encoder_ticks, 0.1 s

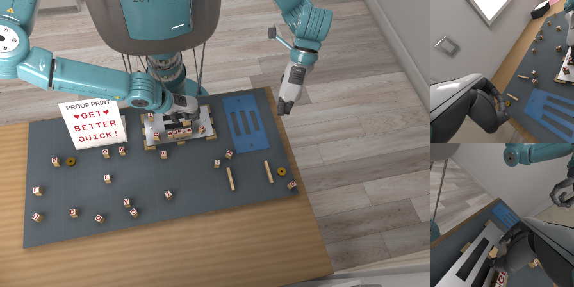R joints 93 21 -115 102 87 -28 -12, 400 23 60, 0 0 -100, 1 100 0, 21, tips 15 22 124, 15 72 126, 6 44 74. L joints 33 37 -7 120 49 -95 5, 482 270 184, 0 0 -100, -91 42 0, 0, tips 17 -42 106, 19 -54 107, 7 -44 68. Torso joints 295. Base. Camera 868 -30 876, -41 14 -90, 22 97 5
3110,2291,739,3204,3042,1725,1917,21,15,22,124,15,72,126,6,44,74,2419,2474,1972,3419,2610,963,2102,0,17,-42,106,19,-54,107,7,-44,68,295,0,0,2048

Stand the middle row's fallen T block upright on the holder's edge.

3105,2285,732,3194,3043,1734,1912,22,15,21,124,15,72,125,6,44,74,2420,2474,1972,3419,2610,963,2102,0,18,-43,106,19,-52,106,6,-44,67,294,0,0,2048
